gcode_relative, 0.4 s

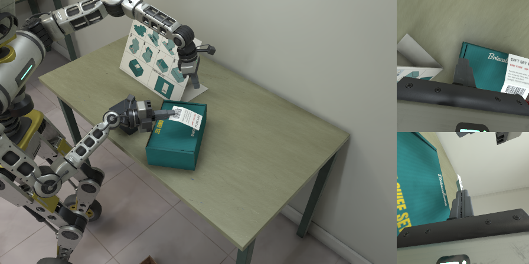R 539 86 950, 92 37 -9, 10 0 99, 0. L 611 241 966, 21 0 -98, -3 -100 0, 0. Base. Camera 747 -854 1818, -8 70 -71, 99 11 -1

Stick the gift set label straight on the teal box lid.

T1 G91 G1 X-16.5 Y0.4 Z-17.4 A0.5 B0.3 C0.0 S0.0
T2 G91 G1 X-0.7 Y-10.6 Z-2.1 A0.0 B0.0 C0.0 S0.1
